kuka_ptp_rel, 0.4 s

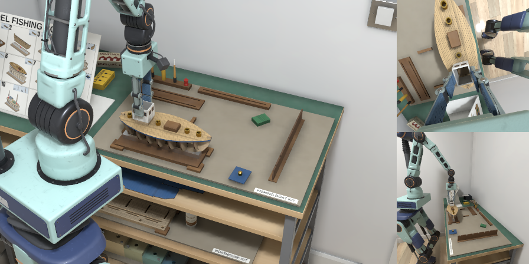R joints -1 11 13 133 -5 36 91, 357 73 956, 0 0 -100, -96 -28 0, 39. Torso joints 378. Camera -630 -931 2017, 60 49 -64, 64 -77 0

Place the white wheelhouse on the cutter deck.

PTP_REL {A1 -0.40, A2 1.72, A3 -0.35, A4 0.45, A5 -0.78, A6 -2.11, A7 0.73}
GRIP(30.2)
